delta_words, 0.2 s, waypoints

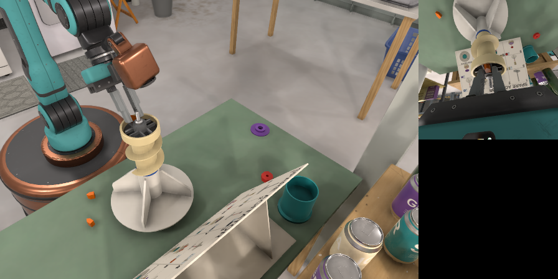R -160 416 507, 36 86 -38, 72 0 69, 18. Base. Camera 724, 1 69 72, 100 -2 0

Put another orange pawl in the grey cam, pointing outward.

R left 11 up 24 away 9
